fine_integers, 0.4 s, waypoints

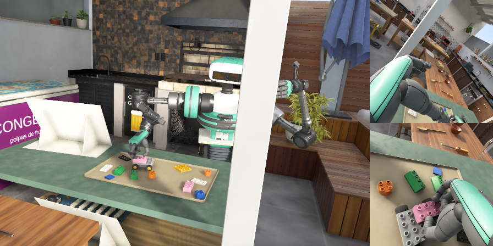R 495 -415 50, 13 16 -98, 75 -67 -1, 20, tips 18 23 105, 18 70 106, 6 45 63, -10 43 56, -22 41 51. L 452 135 431, 9 -98 -16, -99 -8 -8, 96, tips 15 12 123, 21 -106 124, 4 -106 125, -13 -107 122, -28 -104 102. Base. Camera 1740 -157 568, -97 -4 -25, -6 100 7
49495,-41499,4965,-27697,-12368,-2827,2031,1762,2254,10481,1760,7048,10607,623,4523,6304,-1047,4268,5642,-2199,4136,5112,45178,13534,43106,13558,-13508,12458,9600,1508,1198,12309,2111,-10563,12424,399,-10617,12531,-1255,-10692,12153,-2813,-10439,10221,0,0,0

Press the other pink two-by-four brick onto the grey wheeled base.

49888,-40738,6701,-27418,-12961,-2667,2122,1662,2154,10581,1660,7148,10707,623,4331,6937,-1035,4075,6213,-2103,3934,5408,45162,13559,43070,13557,-13505,12456,9600,1505,1195,12310,2112,-10562,12425,399,-10616,12531,-1257,-10692,12153,-2814,-10438,10222,7,-13,0
